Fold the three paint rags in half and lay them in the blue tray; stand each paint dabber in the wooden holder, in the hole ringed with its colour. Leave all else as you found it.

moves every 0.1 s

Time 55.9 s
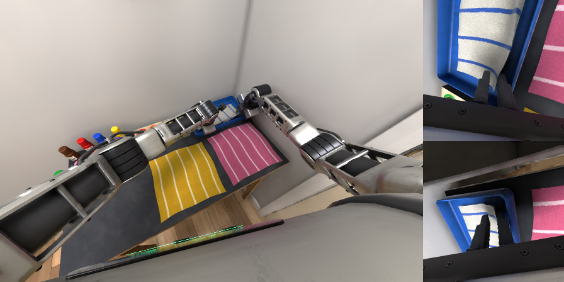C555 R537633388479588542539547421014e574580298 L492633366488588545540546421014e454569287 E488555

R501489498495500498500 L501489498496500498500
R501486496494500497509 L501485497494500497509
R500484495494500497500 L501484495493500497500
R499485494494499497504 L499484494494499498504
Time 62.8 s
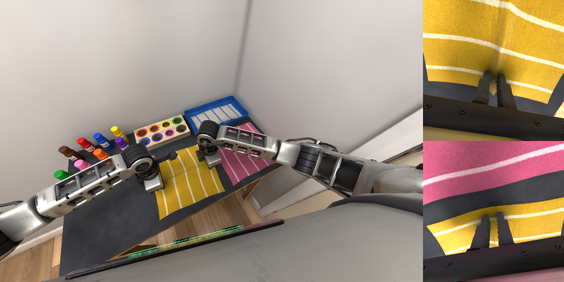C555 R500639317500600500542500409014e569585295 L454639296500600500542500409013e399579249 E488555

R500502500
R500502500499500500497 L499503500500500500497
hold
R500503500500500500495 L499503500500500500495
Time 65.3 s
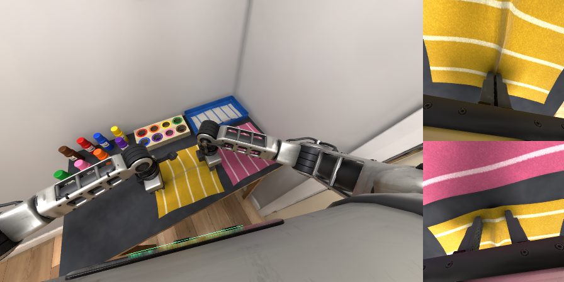C555 R500639317500600500542500409040e569585295 L454639296500600500542500409002e398579249 E488555

hold
hold
hold
R500503500
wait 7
R500502500500500500493
hold
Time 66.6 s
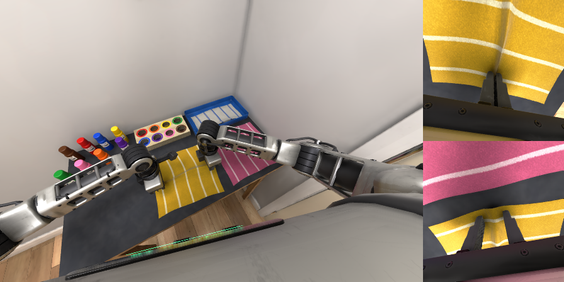C555 R500639317500600500542500409034e569584295 L454639296500600500542500409002e398579249 E488555

R500503500
hold
R500503500500500500497
R500503500500500500497
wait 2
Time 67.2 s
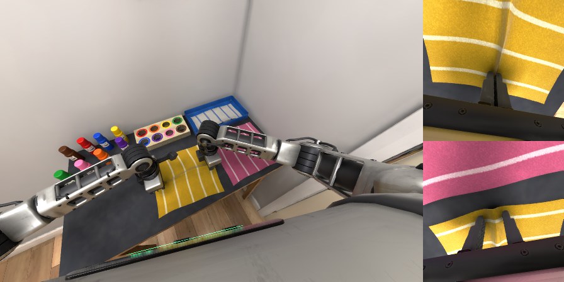C555 R500639317500600500542500409031e569584295 L454639296500600500542500409002e398579249 E488555

R500503500500500500493
hold
hold
hold
R500503500499500500496
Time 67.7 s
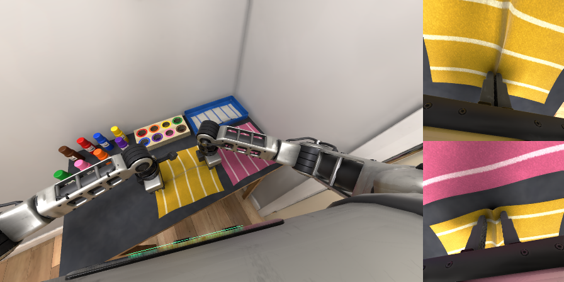C555 R500639317500600500542500409021e569584295 L454639296500600500542500409002e398579249 E488555

hold
R500503500500500500500
hold
R500503500500500500495
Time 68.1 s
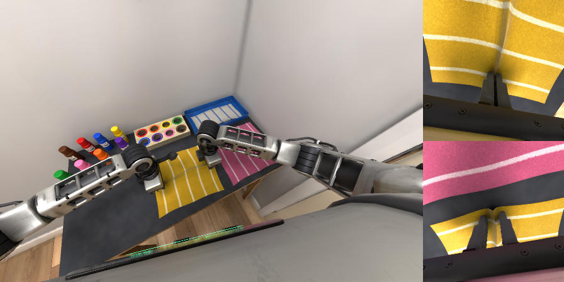C555 R500639317500600500542500409017e568584295 L454639296500600500542500409002e398579249 E488555

hold
hold
hold
R500503500500500500495
hold
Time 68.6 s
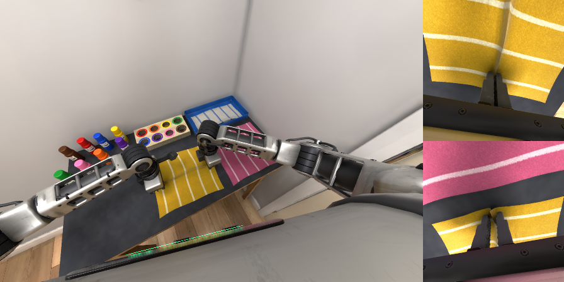C555 R499639317500600500542500409012e568584295 L454639296500600500542500409002e398579249 E488555

hold
hold
R501504500500500500497
R501503500500500500497
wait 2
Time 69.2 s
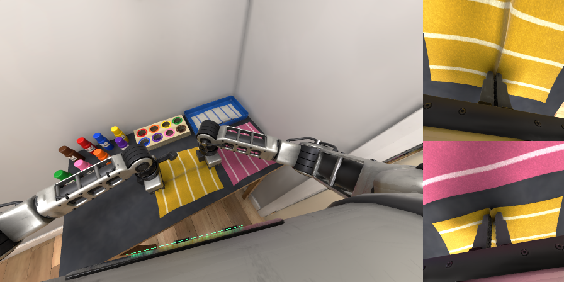C555 R500639317500600500542500409009e569584295 L454639296500600500542500409002e398579249 E488555

R500504500499500499497
hold
R500503500500500500504
hold
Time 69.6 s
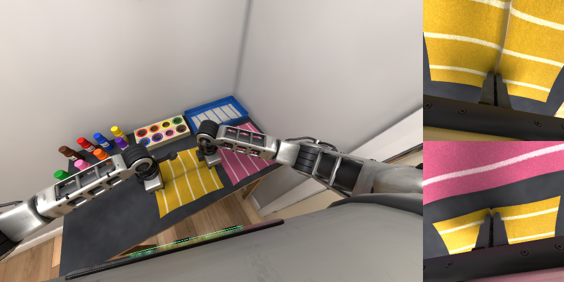C555 R500639317500600500542500409005e568584296 L454639296500600500542500409002e398579249 E488555

R500503500500500500495
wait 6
R500504500
hold
hold
R500500500 L499499500
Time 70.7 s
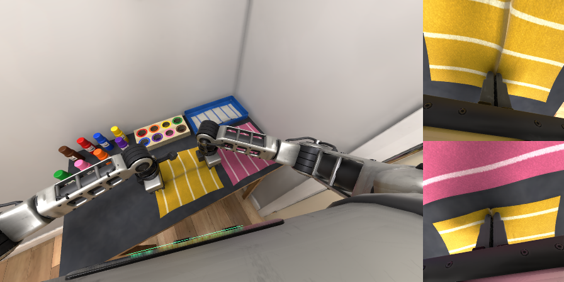C555 R499639317500600500542500409002e568584296 L454639296500600500542500409002e398579249 E488555

R500495500 L499495500
R500485501 L499486500
R500477501 L500478500499500500500
R500474501 L499474501
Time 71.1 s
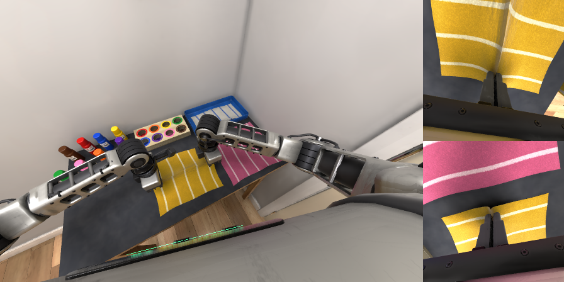C555 R500632317500600500542500409002e569583297 L453632296500600500542500409002e397577250 E488555

R500474501e501490510 L499473502
R499473503501500501500e502486514 L499473503501500500500
R498473504502500501500e502486513 L498474504502500501500
R498473507503500501500e502482515 L497474507503500502500
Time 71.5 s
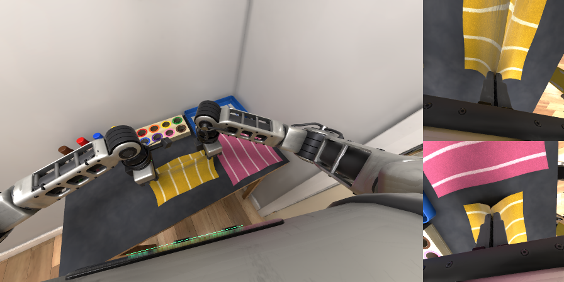C555 R499621318499600502542502409002e569578302 L453621297500600501542501409002e396574253 E488555

R497473510504500502500e502481515 L497473510504500502500
R497475513504500502500e500484513 L497474512504500502500
R496477513504500502500e499484512 L496477514504500502500
R495480515505500502500e500481513 L496480515505500502500
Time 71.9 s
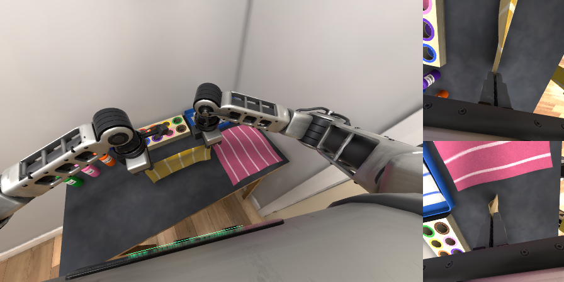C555 R497609324496600509541510410002e570570308 L451609303496600508541509409002e396571257 E488555

R495482517505500502500 L496482517505500502500e497487511
R495484520505500502500 L495484520506500502500e495483512
R494485523506500503500 L493485523506500502500e496485510
R492486526507499503500 L493486524507500501500
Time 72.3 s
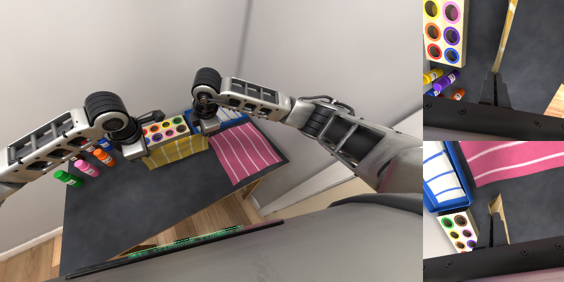C555 R495603331493599516541517410002e569565312 L449603310494599516541517410002e394565262 E488555

R492486528507499503500 L494487526507499501500
R493489528506499503500 L494489527507499502500
R494491528506500503500 L494491528507500502500
R495494527506500503500 L495494527506500502500
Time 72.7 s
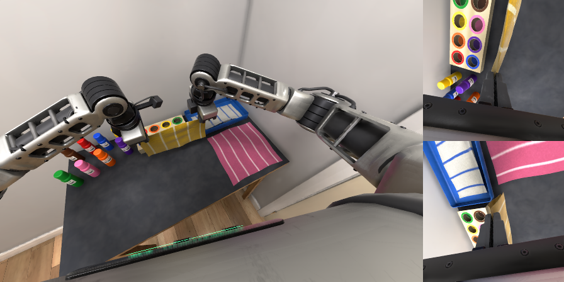C555 R492598343488596524541527413002e567561314 L446598322491596525541527413002e395562265 E488555

R496496527505499502500 L497496526506500502500
R499499528504499502500 L499498526505500501500
R500499528504500502500 L500499528505500500500
R502499528504500502500 L502499528504500500500
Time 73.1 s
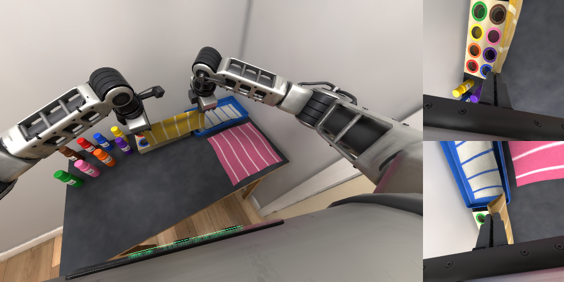C555 R491597357485594531541534415002e566559315 L446597335490594533541534415002e398561269 E488555

R503499529504500502500 L504499529504500501500
R505499529504500502500 L506499529504501501500
R506499529504500502500 L507500528505501501500
R508499528504500501500 L508499527505500500500
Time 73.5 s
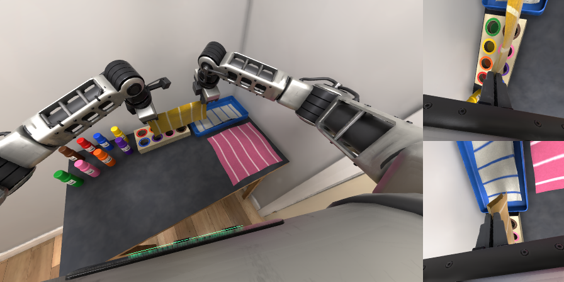C555 R493597370482592536540540417002e566557316 L448597347489592539540540417002e404561275 E488555

R510499526504500501500 L509499526504500500500
R511499524503500502500 L511499524504500500500
R512500523503500502500 L512499523504500500500
R513500522503499501500 L514500522503501500500
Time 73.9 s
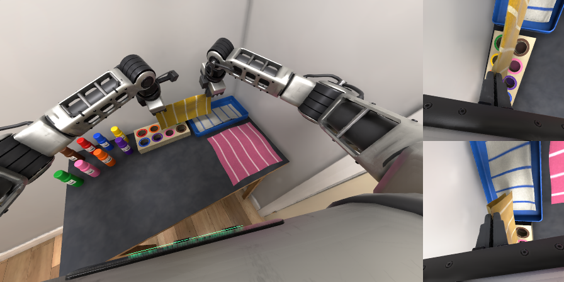C555 R498597380480590540539544419002e567555316 L453596358489590543540544419002e410560281 E488555

R515500522502499501500 L516500521503501500500
R517500522502500501500 L518500521503500500500
R518500521502500501500 L519500521503500500500
R519500521502500501500 L519500521503501500500
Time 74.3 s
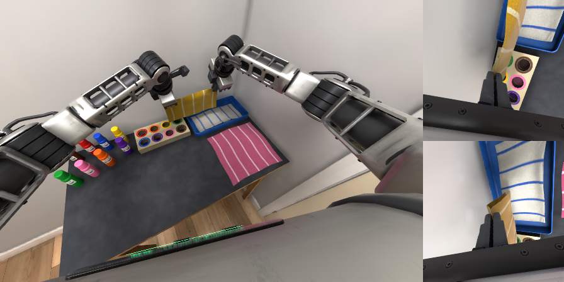C555 R506597389479588542539547421002e569554317 L461597367489588546539547421002e419559286 E488555

R519500520502500501500 L520500520503501499500
R520500519503500501500 L520500519503501499500
R520501518 L521500518503500500500
R523502518502500501500 L523502518503500500500
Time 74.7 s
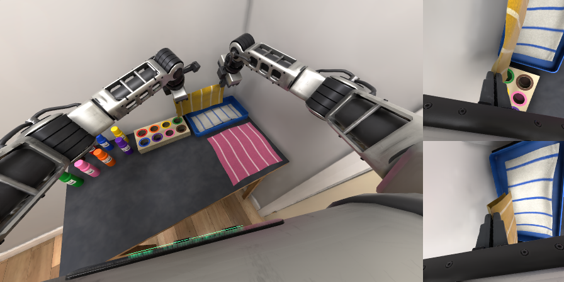C555 R514597398478587544539550422002e571553317 L470597376491586550539549422002e430557291 E488555

R525503518503500501500 L525503518503501500500
R526506518503500501500 L526505518503501500500
R524508517502500501500 L525507516503501500500
R518510514502500501500 L518510514504501500500
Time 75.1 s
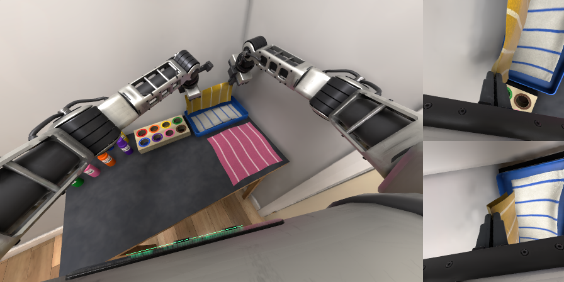C555 R525600405476585547538553424002e573553316 L480600383491584553538552424002e443555294 E488555

R510512511503500501500 L510511512504501500500
R501515511505500502500 L502515511504501501500
R496517511505500503500 L497518511505500502500
R495515509504500502500 L495516509505500502500
